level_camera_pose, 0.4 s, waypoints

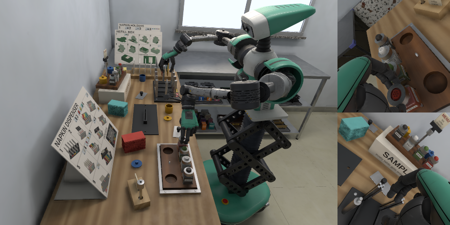R 26 551 1388, 0 100 0, -100 0 -7, 30, tips 15 24 124, 24 69 126, 6 69 125, -10 40 66, -22 39 59. L 112 662 839, -3 100 -1, -9 1 100, 31, tips 15 -23 124, 24 -69 126, 6 -69 125, -10 -42 56, -22 -41 51. Base. Camera 751, 4 53 85, 100 -7 0
R507638597500600500400500493030t500500500i500500500m500500500r500500500l500500500 L528666460497600499491501600031t500500500i500500500m500500500r500500500l500500500 B500500500

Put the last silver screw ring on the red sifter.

Rr500499500l501500500 L528667460497600499491501600016t502481495i498511497m500509497r500500501
